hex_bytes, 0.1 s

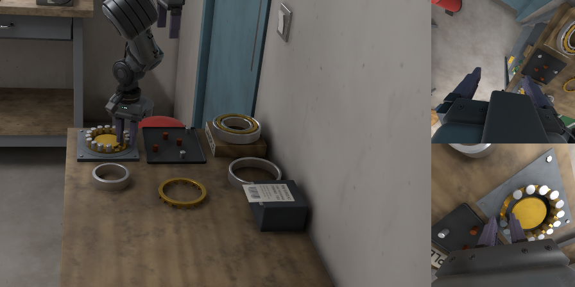R -167 833 1511, 0 100 0, -98 0 21, 28. L -88 603 1821, 0 100 0, 43 0 -90, 94. Base. Camera 1726, 5 48 88, 99 -10 0

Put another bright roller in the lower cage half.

7EA7EE78D7FE80180CB38800800800800800800000800800800
